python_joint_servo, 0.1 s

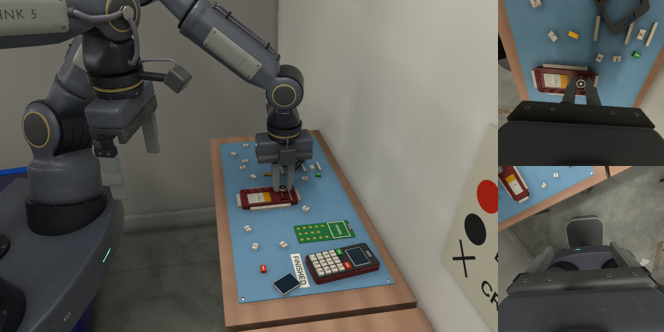R joints -30 22 27 98 -21 80 64, 308 28 217, 0 0 -100, 0 -100 0, 110. L joints -13 37 -24 91 -7 52 105, 507 259 32, 0 0 -100, 96 29 0, 17. Torso joints 523. Base. Camera 559 -406 533, -15 81 -56, 99 17 -3
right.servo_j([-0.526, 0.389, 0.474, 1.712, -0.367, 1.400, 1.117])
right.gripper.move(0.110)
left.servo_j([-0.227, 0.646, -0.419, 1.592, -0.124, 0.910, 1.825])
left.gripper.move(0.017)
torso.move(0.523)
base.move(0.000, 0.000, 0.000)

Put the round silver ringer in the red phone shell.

right.servo_j([-0.526, 0.388, 0.474, 1.712, -0.367, 1.400, 1.117])
left.servo_j([-0.226, 0.650, -0.418, 1.591, -0.123, 0.908, 1.826])
left.gripper.move(0.008)
